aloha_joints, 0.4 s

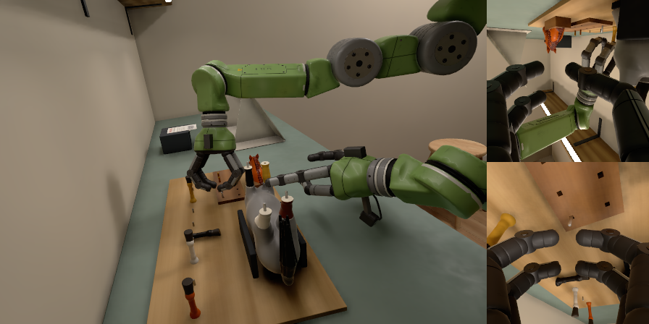R joints 21 26 49 20 160 111 -25, 642 -336 46, 17 24 -96, -85 52 -2, 15, tips 19 -15 131, 18 16 131, -18 15 131, -18 -15 131. L joints -29 3 -1 103 72 -57 -131, 483 -202 108, 35 -91 -23, 93 36 0, 21, tips 18 4 145, 18 -33 147, -18 -33 146, -18 102 130. Torso joints 687. Base. Camera 733 260 359, -24 -89 -38, -94 31 -12
[-0.499, 0.058, -0.020, 1.805, 1.258, -1.001, -2.280, 0.17, 0.018, 0.004, 0.145, 0.018, -0.033, 0.147, -0.018, -0.033, 0.146, -0.018, 0.102, 0.130, 0.364, 0.459, 0.862, 0.347, 2.796, 1.939, -0.434, 0.12, 0.019, -0.015, 0.131, 0.018, 0.016, 0.131, -0.018, 0.015, 0.131, -0.018, -0.015, 0.131, 0.687, 0.000, 0.000, 0.000]

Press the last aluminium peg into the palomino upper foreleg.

[-0.494, 0.100, -0.034, 1.742, 1.278, -0.981, -2.328, 0.17, 0.018, 0.005, 0.145, 0.018, -0.033, 0.147, -0.018, -0.033, 0.147, -0.018, 0.104, 0.128, 0.374, 0.470, 0.803, 0.354, 2.844, 1.894, -0.397, 0.12, 0.019, -0.015, 0.131, 0.018, 0.015, 0.131, -0.018, 0.015, 0.131, -0.018, -0.016, 0.131, 0.687, 0.000, 0.000, 0.000]
